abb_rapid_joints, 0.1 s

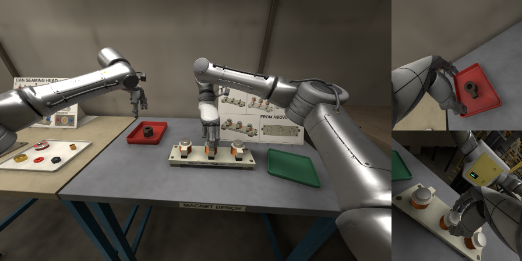R joints 96 51 -70 84 140 -113 -105, 578 -173 97, 0 0 -100, -99 16 0, 46, tips 14 20 134, 26 81 136, 7 82 135, -11 44 71. L joints 96 45 -67 81 73 -77 50, 796 109 160, 0 0 -100, -99 14 0, 89, tips 10 2 134, 26 -104 135, 7 -104 135, -11 -44 71. Torso joints 525. Camera 145 -19 391, 86 -18 -48, -20 -98 0
T_ROB_R: MoveAbsJ [96.4,50.7,-70.1,83.9,139.7,-113.4,-105.3], vmax, fine, tool0;
T_ROB_R: g_MoveTo 45.6;
T_ROB_R: Set_thumb [13.5,19.8,133.9];
T_ROB_R: Set_index [26.1,81.4,135.6];
T_ROB_R: Set_middle [7.2,81.7,135.4];
T_ROB_R: Set_ring [-10.6,43.7,71.4];
T_ROB_L: MoveAbsJ [95.5,44.6,-67.0,80.9,72.7,-77.1,50.1], vmax, fine, tool0;
T_ROB_L: g_MoveTo 89.1;
T_ROB_L: Set_thumb [10.1,1.6,133.7];
T_ROB_L: Set_index [26.1,-103.6,135.4];
T_ROB_L: Set_middle [6.6,-103.8,135.3];
T_ROB_L: Set_ring [-10.8,-43.9,71.3];
Set_torso [525.2];

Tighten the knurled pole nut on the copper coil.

T_ROB_R: MoveAbsJ [96.3,50.8,-70.1,84.0,139.6,-113.3,-105.2], vmax, fine, tool0;
T_ROB_R: g_MoveTo 36.2;
T_ROB_R: Set_thumb [14.0,23.2,133.9];
T_ROB_R: Set_index [25.1,75.5,135.6];
T_ROB_R: Set_middle [7.2,76.3,135.4];
T_ROB_R: Set_ring [-10.5,43.7,71.5];
T_ROB_L: g_MoveTo 89.5;
T_ROB_L: Set_thumb [10.3,1.5,133.7];
T_ROB_L: Set_index [26.0,-103.7,135.4];
T_ROB_L: Set_middle [6.6,-103.7,135.3];
T_ROB_L: Set_ring [-10.8,-43.9,71.4];
